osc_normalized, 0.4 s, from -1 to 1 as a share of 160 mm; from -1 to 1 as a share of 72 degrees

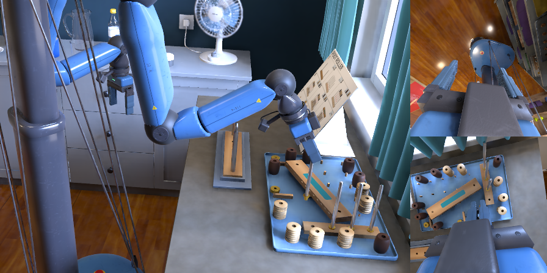R 425 -519 215, 38 -34 -86, -65 -76 1, 9. L 256 233 106, 0 0 -100, 10 -100 0, 94. Base. Camera -476 -1188 832, 55 69 -47, 80 -60 4

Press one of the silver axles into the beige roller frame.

[0.132, 0.556, -0.010, 0.000, 0.000, 0.000, 1.00, 0.000, 0.000, 0.000, 0.000, 0.000, 0.000, -1.00, 0.000, 0.000, 0.000]
